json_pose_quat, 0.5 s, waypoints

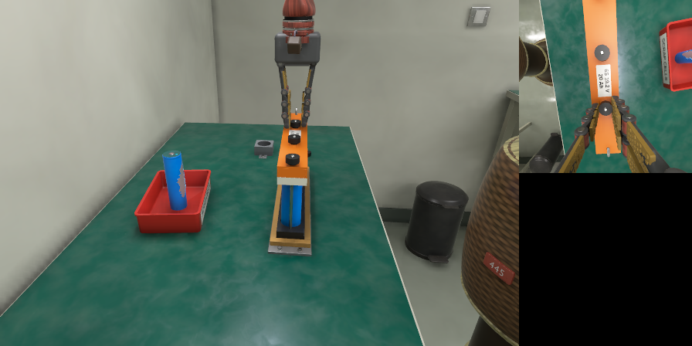R 479 -348 198, -1 0 -100, 94 -35 -1, 23. Base. Camera 725 379 444, -19 -87 -45, -98 22 -1
{"arm": {"position": [0.479, -0.348, 0.198], "rotation": [0.003, -0.821, -0.571, 0.003], "gripper": 0.023}, "base": [0.000, 0.000, 0.000]}

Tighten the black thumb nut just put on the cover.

{"arm": {"position": [0.480, -0.348, 0.199], "rotation": [0.000, -0.998, -0.057, 0.003], "gripper": 0.014}}
